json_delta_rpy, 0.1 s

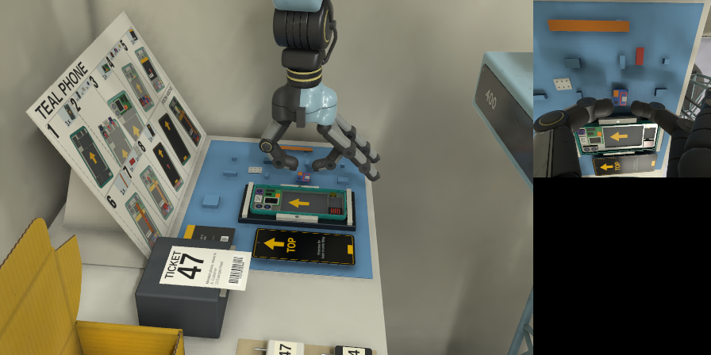R 380 -306 31, -6 0 -100, -98 17 6, 24, tips 0 -25 158, 30 125 157, 0 23 160, -30 125 157. Camera 475 609 618, -2 -83 -55, -100 1 2

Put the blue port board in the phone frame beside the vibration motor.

{"arm": {"position": {"x": 0.2, "y": 0.0, "z": -4.6}}}
